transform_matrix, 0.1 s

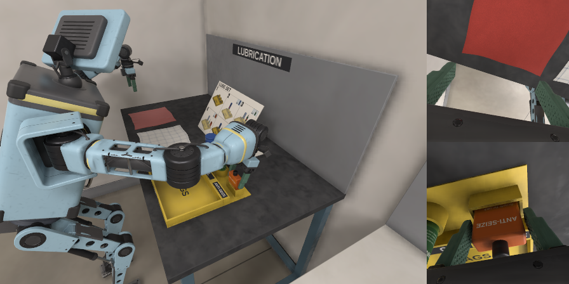R 551 -415 59, -32 4 -95, -11 -99 -1, 68. L 422 481 212, -1 0 -100, 0 -100 0, 110. Base. Camera 148 -901 629, 45 72 -53, 84 -54 -1
right matrix: 0.939 -0.113 -0.324 0.551 -0.104 -0.994 0.044 -0.415 -0.327 -0.007 -0.945 0.059; gripper: 0.068
left matrix: 1.000 0.000 -0.007 0.422 0.000 -1.000 0.002 0.481 -0.007 -0.002 -1.000 0.212; gripper: 0.110
base: 0.000 0.000 0.000

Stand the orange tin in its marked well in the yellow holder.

right matrix: 0.939 -0.110 -0.325 0.551 -0.102 -0.994 0.042 -0.414 -0.327 -0.007 -0.945 0.059; gripper: 0.084
